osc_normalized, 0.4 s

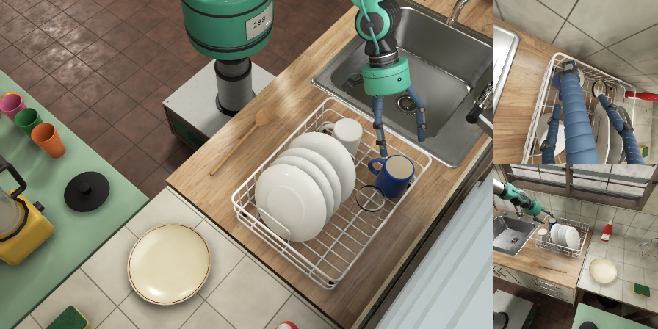R 826 -278 173, 54 -26 -80, 73 -34 60, 104. Camera 965 -937 1075, -36 36 -86, 75 66 -3

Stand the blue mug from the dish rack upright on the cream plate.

[0.083, -0.033, -0.454, 0.043, 0.069, -0.035, -0.62]
